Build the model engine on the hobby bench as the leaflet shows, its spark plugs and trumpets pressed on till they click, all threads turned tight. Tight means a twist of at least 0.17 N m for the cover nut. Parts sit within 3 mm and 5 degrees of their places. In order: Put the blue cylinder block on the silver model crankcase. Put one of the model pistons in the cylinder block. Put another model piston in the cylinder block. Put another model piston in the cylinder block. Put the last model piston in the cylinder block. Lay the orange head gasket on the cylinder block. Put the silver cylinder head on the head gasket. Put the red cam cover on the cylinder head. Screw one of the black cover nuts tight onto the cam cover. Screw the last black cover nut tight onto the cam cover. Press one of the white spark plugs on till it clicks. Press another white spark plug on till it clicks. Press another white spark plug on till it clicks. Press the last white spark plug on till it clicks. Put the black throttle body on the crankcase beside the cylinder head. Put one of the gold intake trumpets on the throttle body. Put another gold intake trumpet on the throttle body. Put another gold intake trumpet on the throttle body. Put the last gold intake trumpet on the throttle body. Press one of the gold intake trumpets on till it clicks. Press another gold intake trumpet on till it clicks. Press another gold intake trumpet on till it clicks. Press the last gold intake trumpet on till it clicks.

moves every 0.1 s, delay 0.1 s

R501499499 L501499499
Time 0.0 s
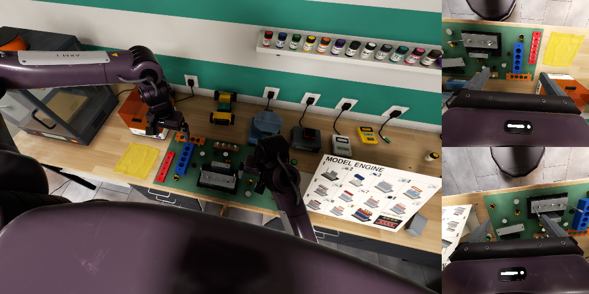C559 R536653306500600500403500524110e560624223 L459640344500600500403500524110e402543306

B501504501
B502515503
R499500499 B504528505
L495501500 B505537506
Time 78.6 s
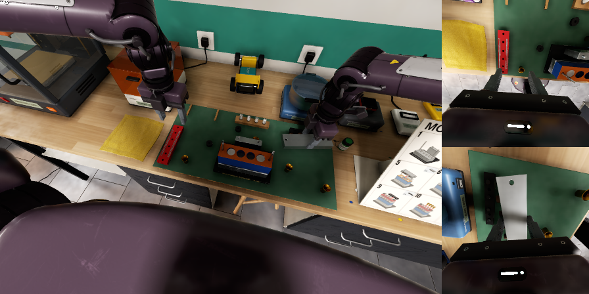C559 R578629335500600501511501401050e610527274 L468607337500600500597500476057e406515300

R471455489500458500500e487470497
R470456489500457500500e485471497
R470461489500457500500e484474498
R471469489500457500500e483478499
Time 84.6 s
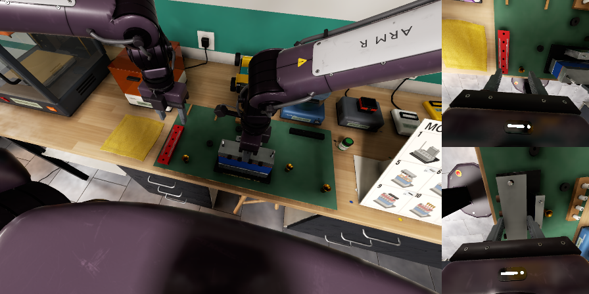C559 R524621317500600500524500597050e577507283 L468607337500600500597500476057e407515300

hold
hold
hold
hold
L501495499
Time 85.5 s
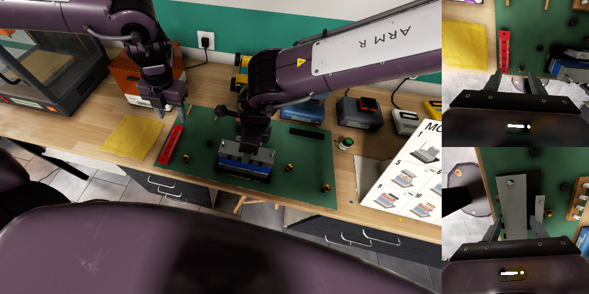C559 R524621317501600500524500597062e576507283 L466605337500600500597500476057e405515299

R500498499 L473518506
R500490499 L477528505
R501480499500501500462 L487534502e494522507
R508471500500507500500 L495536500e497527511
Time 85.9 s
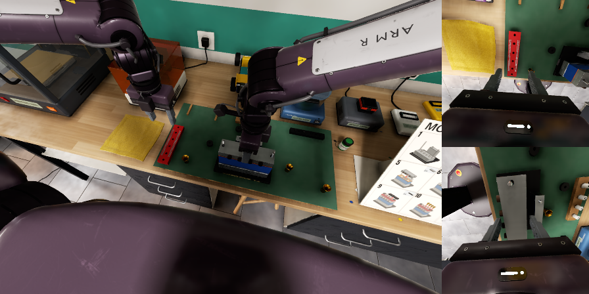C559 R524618317500600500524500597062e578505281 L457615340500600500597500476057e400522298

R515468501500516500500 L499536499e500525511
R525477503500528500500e520494486 L501535498e501523510
R534489505500538500500e524501491 L501532499e501524509
R538497506500544500500e526507494 L500524499e501519507
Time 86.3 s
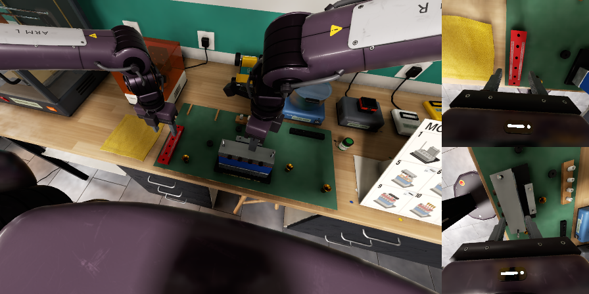C559 R532607319500600500554499584029e587502275 L456631340500600500597500476057e400533303

R539499507500545500500e526510494 L500515499e501512504
R539500507500545500500e525511493 L501507499e501506503
R539499506500545500500e523511493
R539500506500546500500e522511492
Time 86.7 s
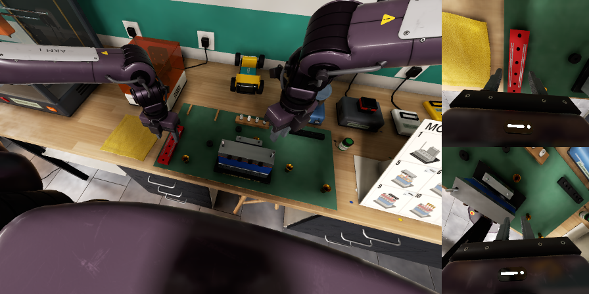C559 R549607322500600500595500531024e598506271 L456637340500600500597500476057e399537303

R539500506500546500500
R539499507500545500500
R539499507500545499500
R539500506500545499500
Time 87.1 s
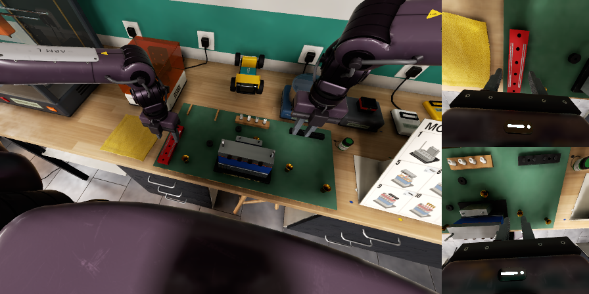C559 R566606326499600500593501462024e608511267 L456637340500600500597500476057e399537303

R538500506500545500500e513509493
R538499507500545500500
R538499507500545499500
R538500506500545499500
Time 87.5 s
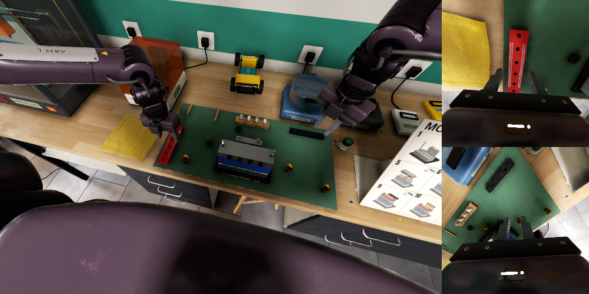C559 R583607329500600500547500412024e613516264 L456637340500600500597500476057e399537303

R536500506500542500500
R527499504501532500500e504506499
R517499502501520499500e500501501
R508499501500510499500
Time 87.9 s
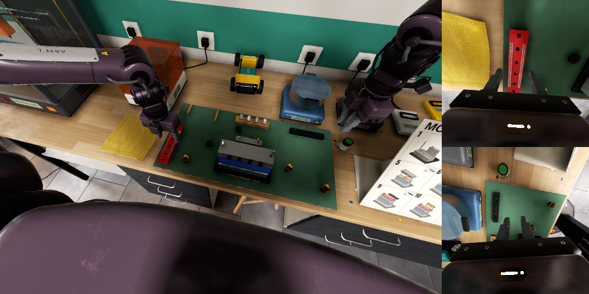C559 R596607332500600500494500400024e616519262 L456637340500600500597500476057e399536303

hold
hold
hold
hold
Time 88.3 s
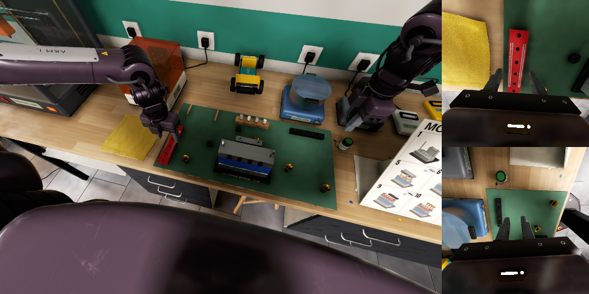C559 R597607332500600500488500401024e616519262 L456637340500600500597500476057e399537303

hold
R499499499
L501499499
hold
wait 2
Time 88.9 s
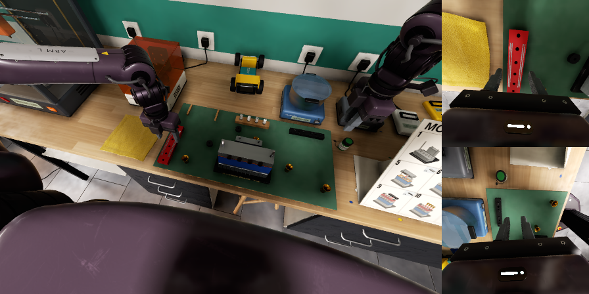C559 R597607332500600500488500401024e616519262 L456637340500600500597500476057e399536303

L500505499
L500512499
L500516499e505509506
L501516499e503514505
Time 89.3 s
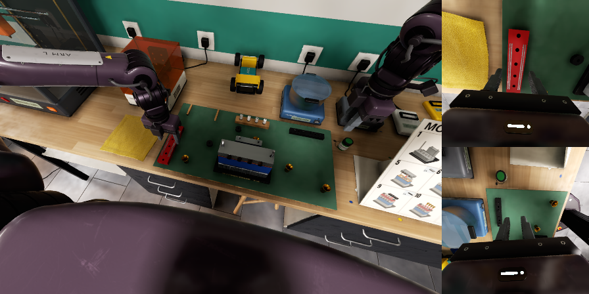C559 R597607332500600500488500401024e616519262 L456642340500600500597500476057e400539305

L500513499500499500500
L499509499
L500505499
L500502499e500506501
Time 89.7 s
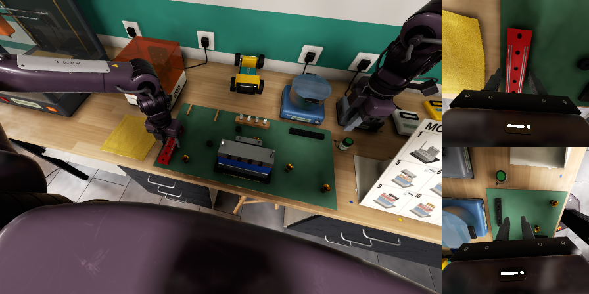C559 R597607332500600500488500401024e616519262 L456646340500600500597500477057e401542305

L500501499
hold
hold
L500499499500500500475
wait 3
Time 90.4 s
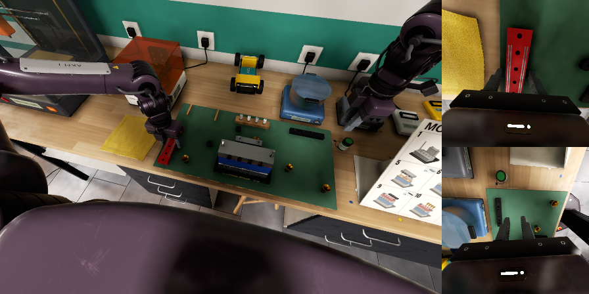C559 R597607332500600500488500401024e616519262 L456647340500600500597500477057e400543305

hold
hold
hold
hold
hold
L500499499500500500490
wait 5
L501490499
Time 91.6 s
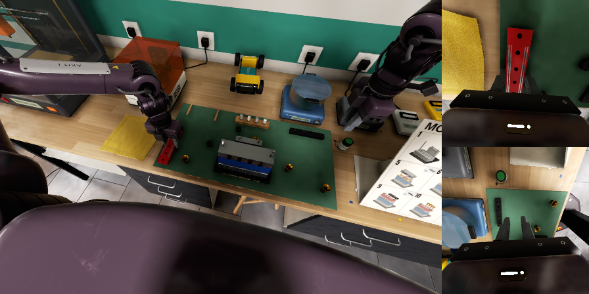C559 R597607332500600500488500401024e616519262 L456647340500600500597500477039e400543305

L503479498500498500500
L513466495501492500500
R500499498 L524457490500484500500
L539453486500475500500e521476513
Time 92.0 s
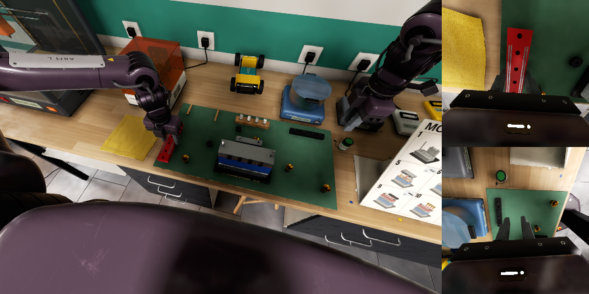C559 R597607332500600500488500401024e616519262 L460636338500600500599500485039e400539305

L549453483500469500500e534462517
L553453481499466501500e541456516
L553454480499465500500e544456511
L552463480500465500500e545464509
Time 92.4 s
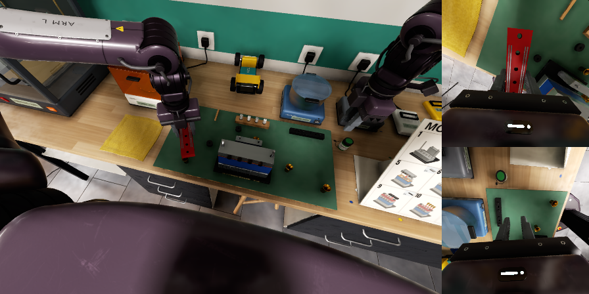C559 R597607332500600500488500401024e616519262 L481615331500600500595500532039e416521311

L552474480500465500500e547473508
L553487481499464499500e550482508
L553495482500464499500e549493510
L550499482500466500500e548503511
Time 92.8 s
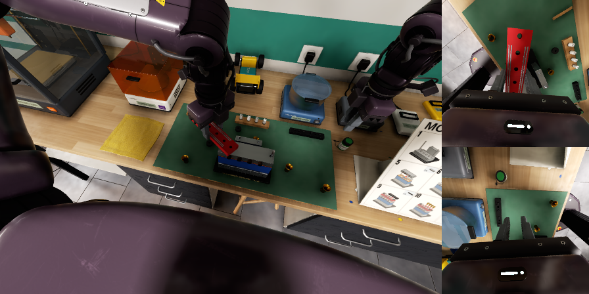C559 R597607332500600500488500401024e616519262 L504606324500600500565500576039e437513314

L547500482500468499500e545505508
L535499486500475499500e535500502
L522499491500484499500e524496498
L509503496500492499500e513497498
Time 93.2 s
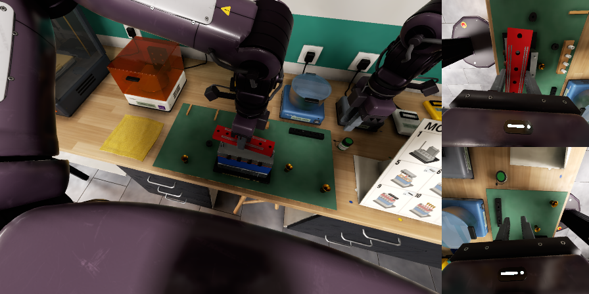C559 R597607332500600500488500401024e615519262 L522606317500600500528500596039e452513316

L501506499
L498504500
hold
L499499499
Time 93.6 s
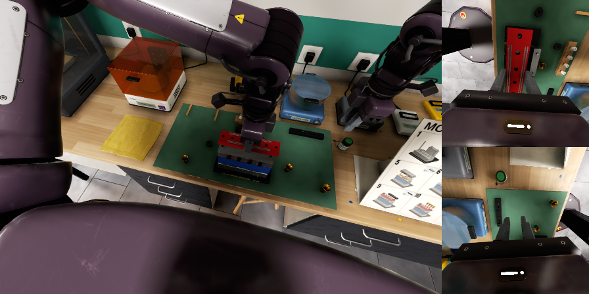C559 R597607332500600500488500401024e616519262 L524608317500600500524500597039e453513316

hold
hold
hold
L498499500
L497500500
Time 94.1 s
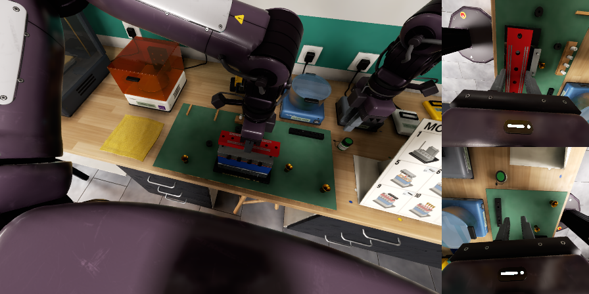C559 R597607332500600500488500401024e616519262 L524608317500600500524500597039e453513316

hold
hold
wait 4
L499500499
L499502499
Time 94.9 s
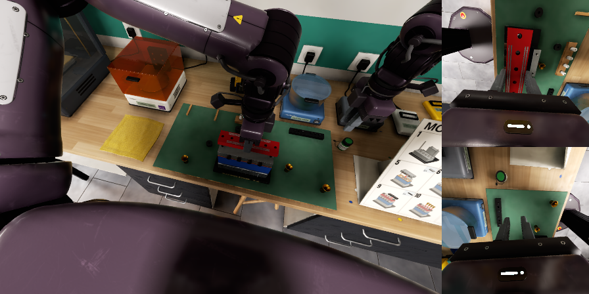C559 R597607332500600500488500401024e616519262 L523609317500600500524500597039e453513316

L499503499
L499503499
L499504499
L499504499
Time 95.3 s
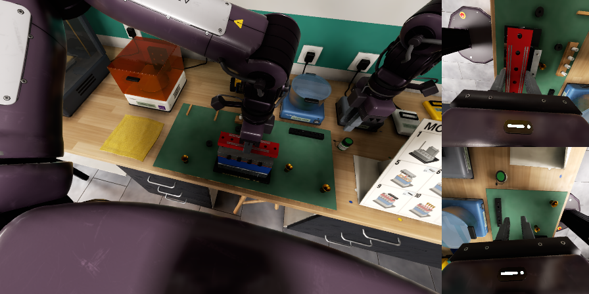C559 R597607332500600500488500401024e616519262 L523611317500600500524500597039e453514316

L499503500
L499502500
hold
hold
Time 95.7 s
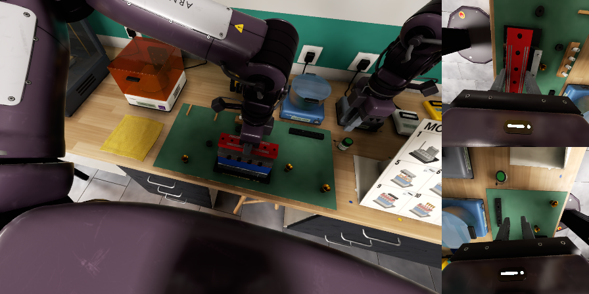C559 R597607332500600500488500401024e616519262 L523612317500600500524500597039e453515317

hold
L498505499
L498510499
L499513499
L500512499
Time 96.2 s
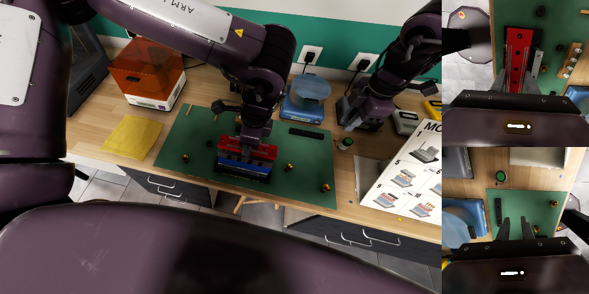C559 R597607332500600500488500401024e616519262 L523615317500600500524500597039e454517318

L499508499
L499503499
hold
hold
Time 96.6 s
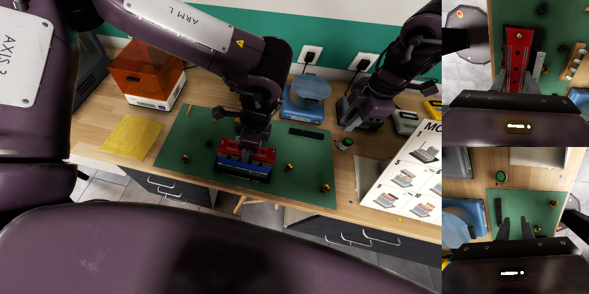C559 R597607332500600500488500401024e616519262 L523618317500600500524500597039e455519318

hold
L498500499500500500513
hold
hold
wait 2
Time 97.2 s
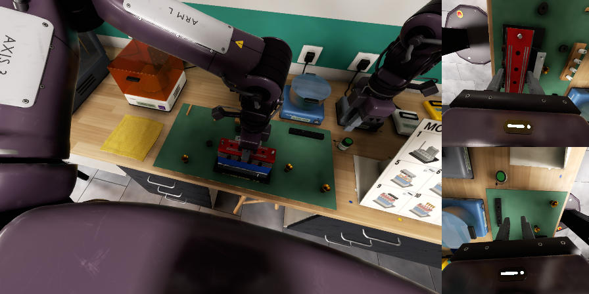C559 R597607332500600500488500401024e616519262 L523618317500600500524500597052e455519318

hold
L499495499
L499487499
L498479500
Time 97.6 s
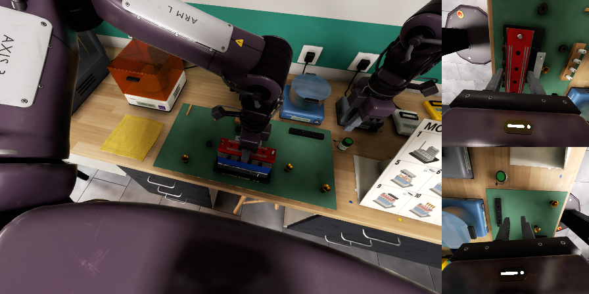C559 R597607332500600500488500401024e616519262 L523616317500600500524500597052e454518318

L498475501
L491480505500500500486e490488494
L481490513
L470497521
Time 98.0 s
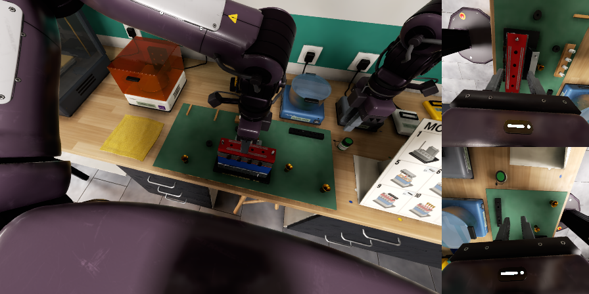C559 R597607332500600500488500401024e615519262 L519608320500600500524500597052e448513316

L461500527
L458501530
L457503531e470502495
L461510528
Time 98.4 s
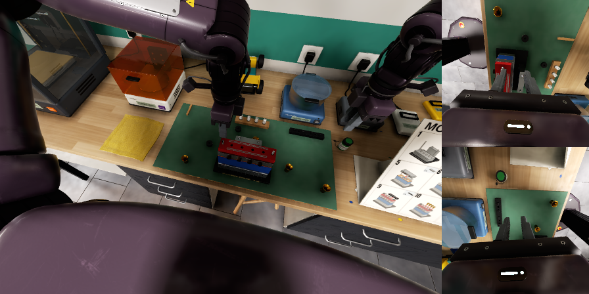C559 R597607332500600500488500401024e616519262 L502609333500600500524500597038e434514314

L468521523
L477532516
L488538508
L496539502
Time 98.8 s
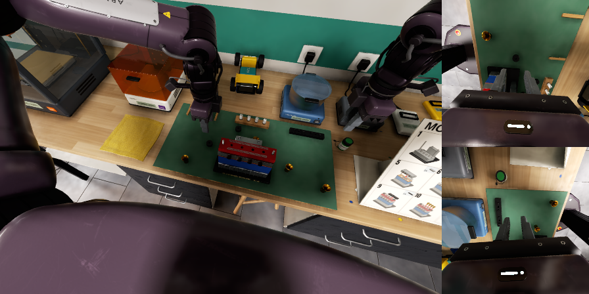C559 R597607332500600500488500401024e616519262 L492622340500600499524500597038e429521316

L500538499e511517510
L500532499
L500523499
L499513498
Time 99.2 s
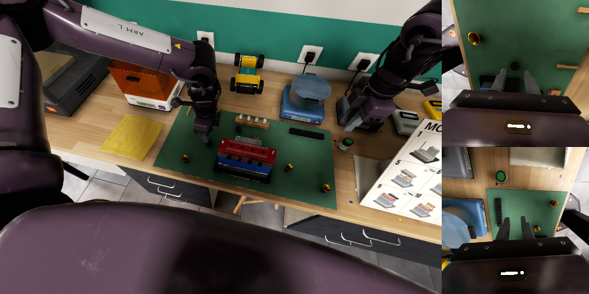C559 R597607332500600500488500401024e616519262 L492636340500600500524500597038e432527319

hold
hold
hold
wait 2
L500499500
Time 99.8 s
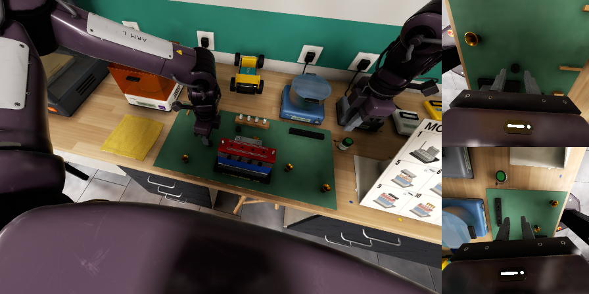C559 R597607332500600500488500401024e616519262 L492637340500600500524500597038e432528319

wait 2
L500500499
hold
L500500499
L500505498
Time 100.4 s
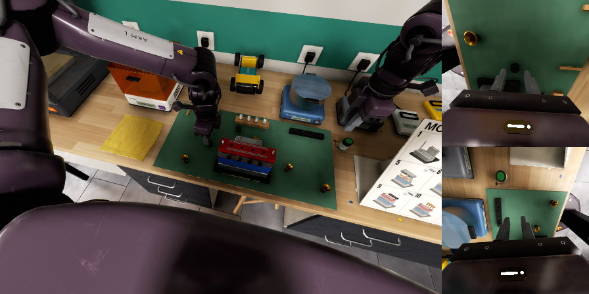C559 R597607332500600500488500401024e616519262 L492637340500600500524500597038e432528320

L500511497e503512504
L499516498e502518505
L499517499e504518505
L500514499
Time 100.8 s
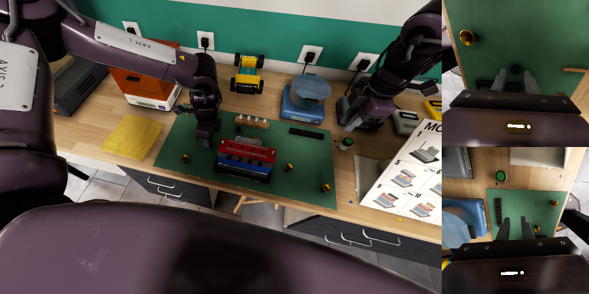C559 R597607332500600500488500401024e616519262 L492643340500600500524500597038e432534321

L500509499
L499505499
L499502499
hold
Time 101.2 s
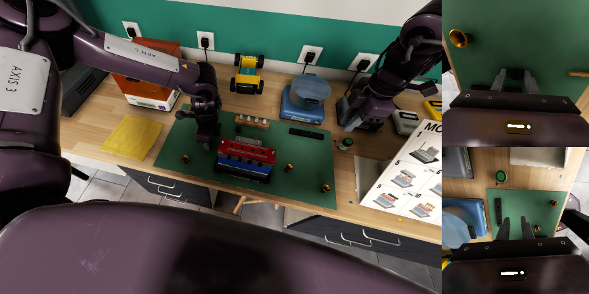C559 R597607332500600500488500401024e616519262 L492647340500600500524500597038e433536322

hold
L500500499500500500477
hold
hold
hold
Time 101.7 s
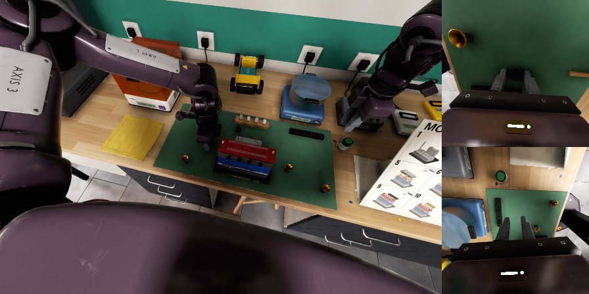C559 R597607332500600500488500401024e616519262 L493647340500600500524500597038e433536322

hold
L499499499
hold
hold
L499491500
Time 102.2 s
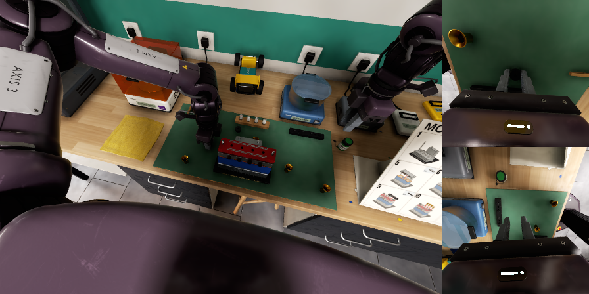C559 R597607332500600500488500401024e616519262 L493647340500600500524500597024e433536322

L499481500
L500468499
L500460498
L500455498e496477492
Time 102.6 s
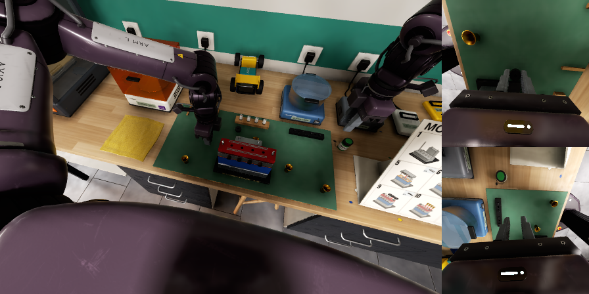C559 R597607332500600500488500401024e616519262 L493635340500600500524500597024e430530319

L502455495
L509455485
L516457475
L522462466
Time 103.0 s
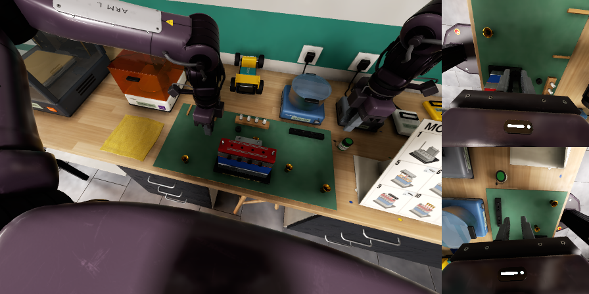C559 R597607332500600500488500401024e616519262 L497615334501600500524500597024e429520316

L525470463e519479495
L520483471e520478494
L512495481e515488497
L505503491
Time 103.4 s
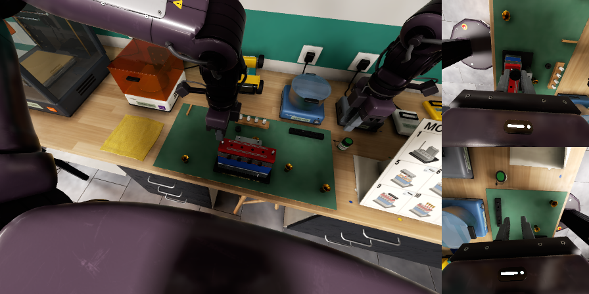C559 R597607332500600500488500401024e615519263 L505607322500600500524500597024e435512314

L500507497
hold
L499501499
hold
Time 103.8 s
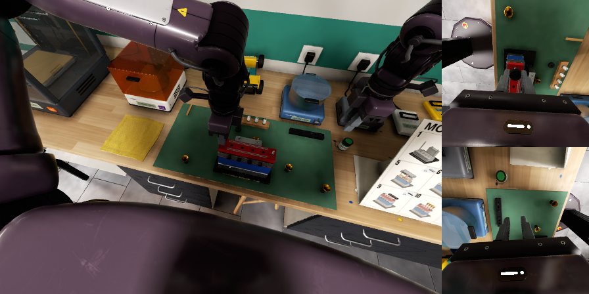C559 R597607332500600500488500401024e616519262 L505609321500600500524500597024e436513314

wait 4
L499500499
hold
L499500499
hold
